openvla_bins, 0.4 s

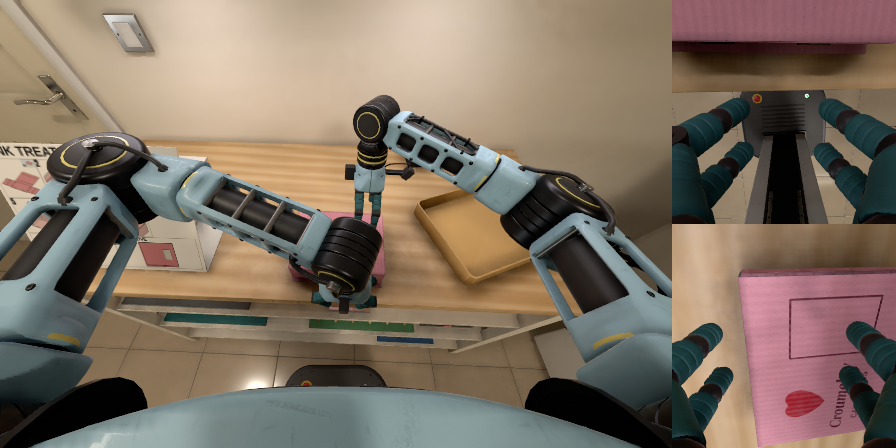R 72 -34 579, -1 70 72, -7 71 -70, 84, tips 18 -50 131, 19 51 131, -19 51 131, -19 -48 131. L 16 139 466, 1 47 88, 100 5 -4, 46, tips 18 31 131, 19 -31 131, -19 -31 131, -19 31 131. Base. Head 0 54. Camera 557, 0 -58 -81

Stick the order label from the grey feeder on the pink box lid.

145 119 113 139 128 128 198 128 128 128 128 128 128 128 128 128 128 128 128 129 128 128 128 128 128 106 128 128 128 128 128 128 128 128 128 128 128 128 128 128 128 128 128
